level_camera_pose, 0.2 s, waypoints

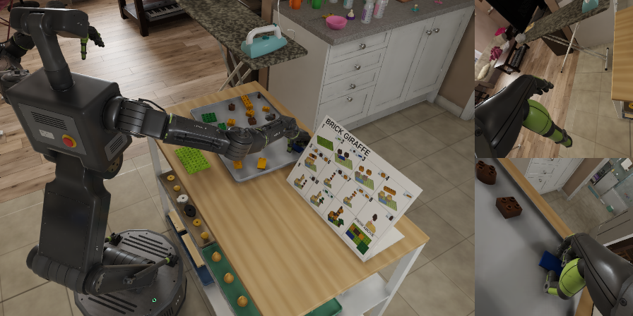R 248 1070 1189, 1 100 -1, 72 0 70, 15, tips 17 26 106, 17 69 107, 6 44 67, -10 40 59, -21 40 54. L -599 735 1427, 0 100 0, -36 0 -93, 96, tips 15 12 123, 21 -106 124, 4 -106 125, -13 -107 122, -28 -104 102. Base. Camera 1070, 0 69 73, 100 0 0
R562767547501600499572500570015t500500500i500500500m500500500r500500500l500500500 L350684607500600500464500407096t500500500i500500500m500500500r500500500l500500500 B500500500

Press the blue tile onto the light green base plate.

R562763547501600499571500570000t501506499i501494499m500500497r500501497l500501498
